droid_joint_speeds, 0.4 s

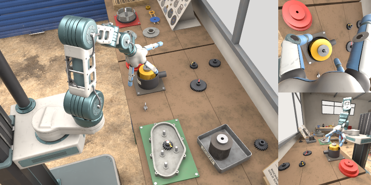R joints 18 -72 10 128 14 14 110, 527 238 129, 46 23 -86, 45 -89 0, 105, tips 0 -62 158, 124 0 139, 0 62 157, -124 0 138. Torso joints 576. Camera 305 -727 1024, 12 66 -74, 96 -25 -7

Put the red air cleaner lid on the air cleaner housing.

[0.00, 0.00, 0.00, 0.00, 0.00, 0.00, 0.00, 0.00, 0.000, -0.073, 0.001, -0.074, 0.000, 0.047, 0.000, 0.077, 0.000, 0.074, 0.000, 0.048, 0.000]
